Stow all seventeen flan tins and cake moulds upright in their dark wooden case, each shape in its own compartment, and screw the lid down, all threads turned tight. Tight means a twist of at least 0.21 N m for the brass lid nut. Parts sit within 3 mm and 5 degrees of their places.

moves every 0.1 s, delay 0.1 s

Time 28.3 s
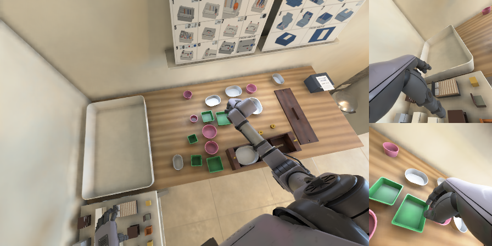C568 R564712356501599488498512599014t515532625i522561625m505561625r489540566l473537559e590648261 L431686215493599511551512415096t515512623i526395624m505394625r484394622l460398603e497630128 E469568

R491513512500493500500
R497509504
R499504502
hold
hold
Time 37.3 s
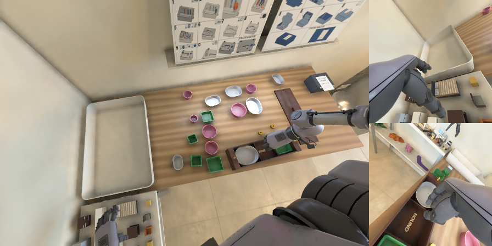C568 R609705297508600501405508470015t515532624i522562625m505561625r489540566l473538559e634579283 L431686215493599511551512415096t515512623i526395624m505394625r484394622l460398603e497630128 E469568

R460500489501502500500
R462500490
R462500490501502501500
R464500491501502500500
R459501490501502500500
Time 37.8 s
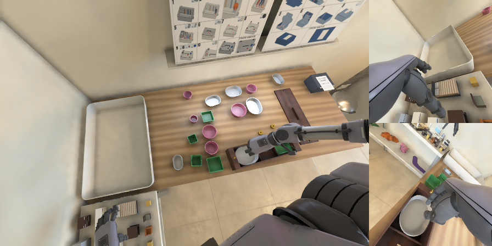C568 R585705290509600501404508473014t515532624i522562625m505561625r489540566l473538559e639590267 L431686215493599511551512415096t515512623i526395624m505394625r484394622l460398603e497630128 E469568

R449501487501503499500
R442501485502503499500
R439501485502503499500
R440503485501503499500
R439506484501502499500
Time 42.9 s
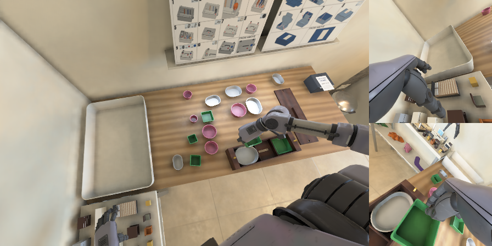C568 R583697307511599505410512459000t515540624i521552626m505552625r488542556l472540551e635584279 L431686215494599511551512415096t515512623i526395624m505394625r484394622l460398603e497629127 E469568

R559500512500496499500
R556502509500496499500
R553505505499497500500
R544508501499498500500
R531511500499498499500
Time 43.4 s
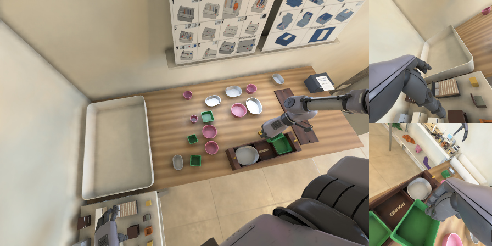C567 R615695313511599506413512453000t515540624i521552626m505552625r488542556l472540551e635573288 L435683214494599511551512415096t515512623i526395624m505394625r484394622l460398603e502626127 E469568

R516510500
hold
hold
hold
hold
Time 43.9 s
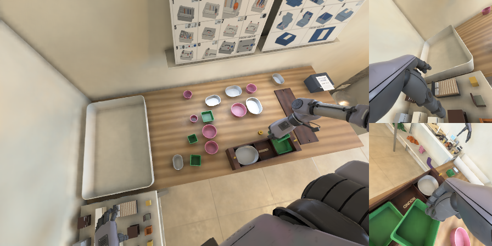C568 R619702312511599506414513451000t515540624i521552626m505552625r488542556l472540551e636585278 L431686215494599511551512415096t515512623i526395624m505394625r484394622l460398603e497630128 E469568

B503499493
B510498477
B519496459
B524495449
B524495449
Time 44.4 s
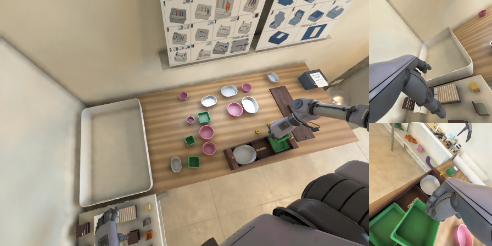C568 R623700310512599505413513453000t515540624i521552626m505552625r488542556l472540551e639583276 L433684215494599511550512414096t515512623i526395624m505394625r484394622l460398603e498627128 E469568

R500500501 B518496460
B510498478
hold
hold
hold
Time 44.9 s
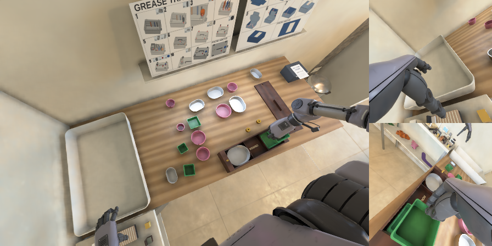C567 R621699314511599506414513451000t515540624i521552626m505552625r488542556l472540551e638582280 L434683214493599510552512416096t515512623i526395624m505394625r484394622l460398603e501626128 E469568

hold
hold
hold
hold
Rt502523490i499485493m500490495r500501500l500501500
hold
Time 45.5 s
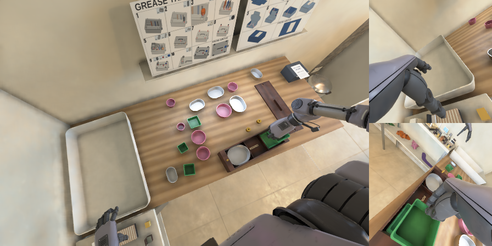C568 R622698310511599506413513452000t515540624i521552626m505552625r488542556l472540551e638582276 L432682215494599511550512414096t515512623i526395624m505394625r484394622l460398603e498625127 E469568

hold
hold
R501506500499500502500
R502513500497501504500
R502520499496501505500
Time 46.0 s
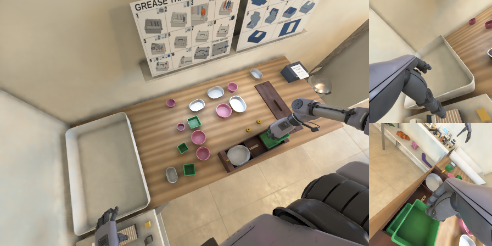C567 R622701310508600503412509453000t514540624i521552625m505552625r488543556l472541551e638590271 L432682215494599511550512414096t515512623i526395624m505394625r484394622l460398603e498626127 E469568

R501521500497501504500
R500522500498500503500
R500523499
R500523499500500500500
R500521500
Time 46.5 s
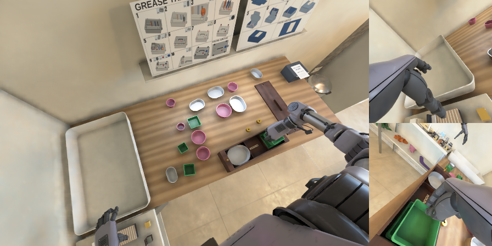C568 R622711310503600500412503453000t514540624i521552625m505552625r488543556l472541551e633607266 L432682215493599511550512414096t515512623i526395624m505394625r484394622l460398603e498625127 E469568

R501517501
R500512501
R500506500
hold
hold
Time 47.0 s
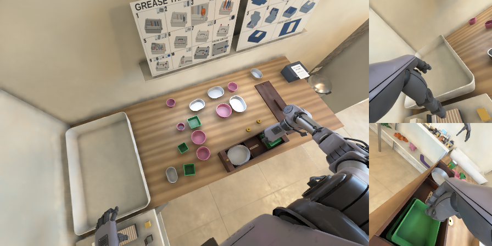C567 R622718310504600500412503453000t514540624i521552625m505552625r488543556l472541551e626617265 L432682215494599511550512414096t515512623i526395624m505394625r484394622l460398603e498625127 E469568

hold
R500500501500502500500
R500500501500504500500
hold
hold
hold
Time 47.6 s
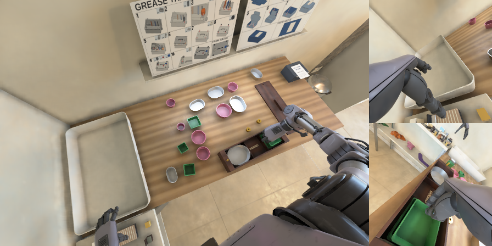C567 R622718310504600500410503456000t514540624i521552625m505552625r488543556l472541551e627616265 L432682215494599511550512414096t515512623i526395624m505394625r484394622l460398603e498625127 E469568

Rt502512496i499493497m500495497
Rt500499500i500499500m500499500
Ri500501500m500501500
hold
Rt500500499i500501500m500501500
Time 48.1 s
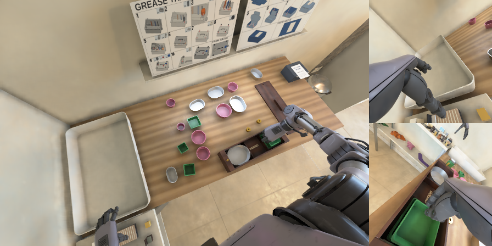C568 R622718310504600500410503456001t514537624i521553626m505553625r488543556l472541551e627616265 L432682215494599511550512414096t515512623i526395624m505394625r484394622l460398603e498625127 E469568

Ri500501500m500501500
Rt500496500i501505500m500506500
Rt500493500i501508499m500508499r500498504l500498504
Rt501495501i501506500m500506500r500499505l500499504
Rr500499505l500499504
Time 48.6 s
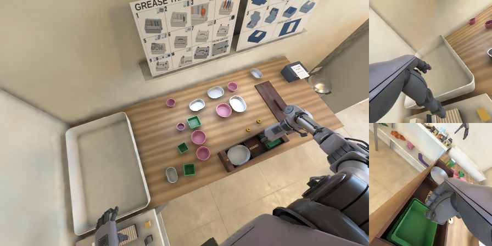C567 R622718310504600500410503456012t514533624i522559625m505560625r488542558l472539553e627616265 L432682215494599511550512414096t515512623i526395624m505394625r484394622l460398603e498625127 E469568

R500494500t501500500r500499505l500499504
R500483500500501500500t500501500r500499505l500499504
R498477504500504500500l500499503
R494478512500510500500
R488483521500518500500
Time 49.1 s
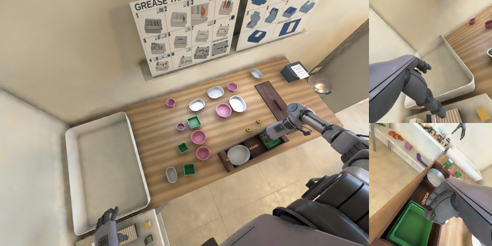C567 R620711316504600500408504460014t515532624i522561626m505561625r489540566l473538559e633608270 L434683214494599511552512415096t515512623i526395624m505394625r484394622l460398603e501626128 E469568

R484489529500525499500
R482493532501530499500
R481496533501534498500
R483498531501535498500
R484500530501537498500
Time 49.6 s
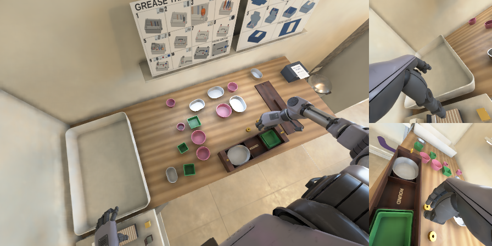C567 R613706327507600497401507510014t515532624i522561626m505561625r489540566l473538559e634604268 L432682215494599511550512414096t515512623i526395624m505394625r484394622l460398603e498625127 E469568

R485501529500537498500
R485501528500537498500
R483502530501537498500
R481503532501536498500
R481506534501533498500
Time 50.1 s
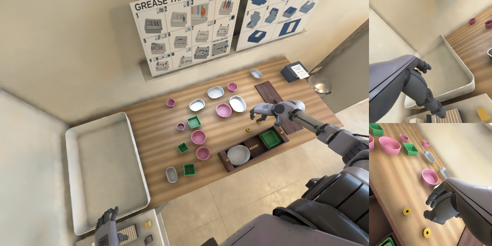C567 R604707344506599491433511573014t515532624i522561626m505561625r489541566l473538559e630613264 L432682215494599511550512414096t515512623i526395624m505394625r484394622l460398603e498626127 E469568

R482510534500529498500
R485514528500524499500
R490515517500516499500
R496513508501509498500
R498507503501504498500
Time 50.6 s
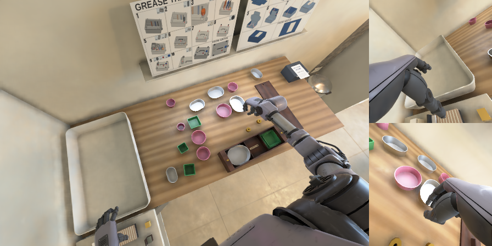C567 R598712355503599488463513592014t515532624i522561626m505561625r489541566l473538559e616628265 L432682215493599511550512415096t515512623i526395624m505394625r484394622l460398603e498626127 E469568

hold
R500500500500500500500
hold
hold
B504499500
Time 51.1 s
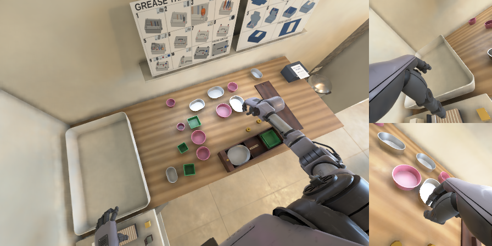C567 R598713356504599488465512593014t515532624i522561626m505561625r489541566l473538559e613630265 L432682215494599511550512414096t515512623i526395624m505394625r484394622l460398603e498625127 E469568

B515497500
B530495500
B544493500
B553491500
B556490500
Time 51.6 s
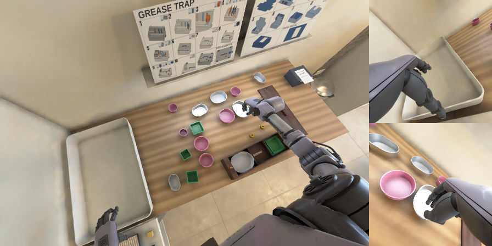C568 R596715356504599488464512592014t515532624i522561626m505561625r489541566l473538559e614632263 L433684213493599511552512415096t515512623i526395624m505394625r484394622l460398603e500627123 E469568

B553491500
B545492500
B531494500
B516497500
hold
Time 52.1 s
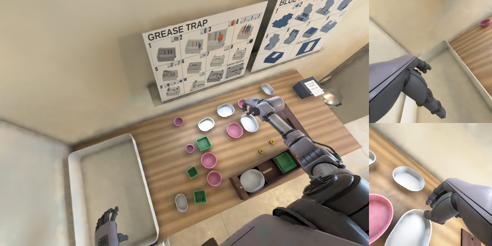C567 R598709362504599489463512592014t515532624i522561626m505561625r489541566l473538559e616627270 L436679217493599511552513416096t515512623i526395624m505394625r484394622l460398603e503622130 E469568

hold
hold
hold
hold
hold
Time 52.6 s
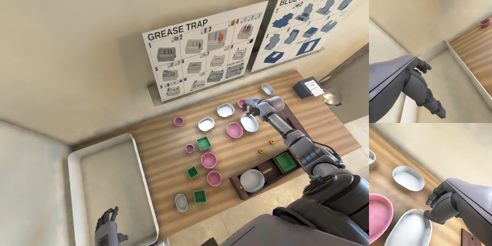C567 R596711359504599488463512592014t515532624i522561626m505561625r489541566l473538559e613629268 L433680215493599511552512415096t515512623i526395624m505394625r484394622l460398603e500624128 E469568

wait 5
R500501500
R501507500
R503513500
R502519499
R501520500
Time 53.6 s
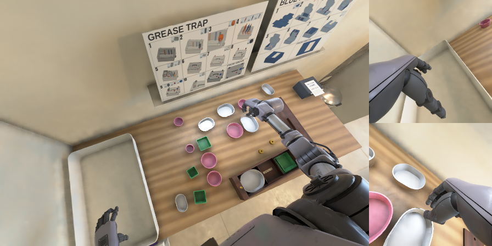C567 R597715359504599488463512592014t515532624i522561626m505561625r489541566l473538559e611630269 L433680215493599511552512415096t515512623i526395624m505394625r484394622l460398603e500624128 E469568

R500517500
R500512500
R501507500
R500503500500501500500
hold
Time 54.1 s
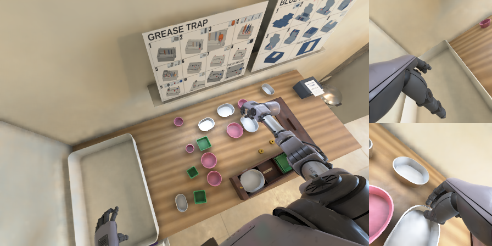C567 R597722359504599488464512592014t515532624i522561626m505561625r489541566l473538559e605633271 L433680215493599511552512415096t515512623i526395624m505394625r484394622l460398603e500624128 E469568

hold
Rt500501500i500497500m500498500
Rt500505500i499494500m500495500
Ri499494500m500495500
Rt500505500i499493500m500495500
Rt500504500i499494499m500495500
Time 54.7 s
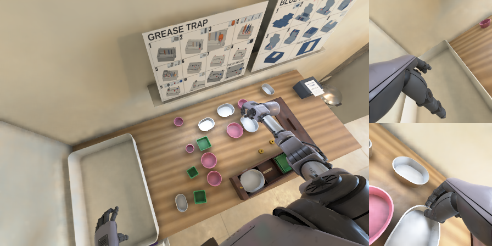C567 R597722359504599488464512593006t515536624i521556626m505557625r489541566l473538559e605633271 L433680215493599511552512415096t515512623i526395624m505394625r484394622l460398603e500624128 E469568

Rt500504500m500495500
Rt500501500m500499500
Rt502515494i499491497m500494496r500500499l500500499
R501497500t504530485i499483493m500487492r500500497l500500497
R500486500t506538477i498478489m500483489
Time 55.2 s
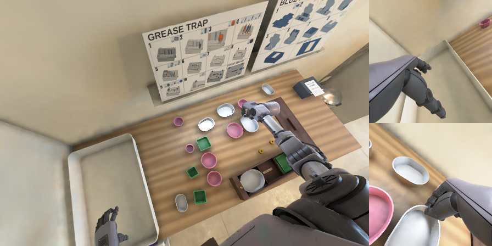C567 R597722359504599488464512593000t515540624i521552626m505552625r489541565l473538558e606633270 L433680215493599511552512415096t515512623i526395624m505394625r484394622l460398603e500624128 E469568

R500474500t506536478r500500497l500500498
R501464497500503500500t506536478i498476488m500483489r500500497l500500498
R502460491500506500500m500483490l500500498
R503466476499510500500t507536479r500500497l500500498
R504473462499514500500
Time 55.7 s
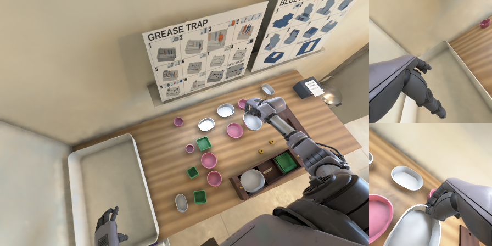C567 R597708357504599489468512594000t514541623i521551626m505551624r489541561l473538555e618626266 L433680215494599511552512415096t515512623i526395624m505394625r484394622l460398603e500624128 E469568

R504482451499518501500r500501497l500501498
R504490447499521501500
R504495445499524501500
R505498446499526501500m500484490r500501499l500501499
R505500449499527501500
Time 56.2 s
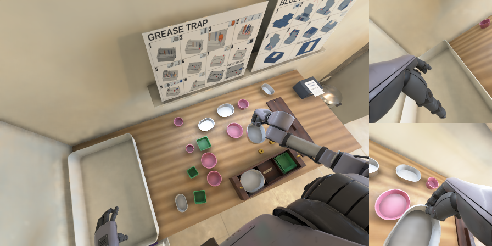C567 R599699329499599487506513599000t514541623i521551626m505551624r488542557l473539552e638606249 L433680215494599511552512415096t515512623i526395624m505394625r484394622l460398603e500624128 E469568

R505501450499527501500
R505501450499528501500
R506500449499529500500
R506500448499528500500
R505501446499526501500
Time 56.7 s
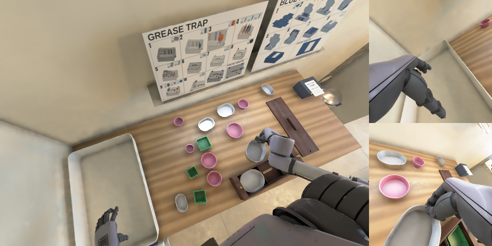C567 R602699306492599489549514586000t514541623i521551626m505551624r488542556l472540552e638605234 L433680215493599511552512415096t515512623i526395624m505394625r484394622l460398603e500624128 E469568

R505501446499523501500
R506501445499521501500
R505503445499519500500
R505504449499516500500
R503505461499511501500
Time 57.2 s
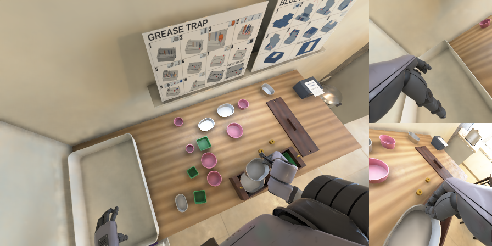C567 R605699277487599493580515558000t514541623i521551626m505551624r488542556l472540552e631606208 L433681215493599511552512415096t515512623i526395624m505394625r484394622l460398603e500624128 E469568

R502505476499506501500
R502504488499503500500
R500503495
R500501499
hold
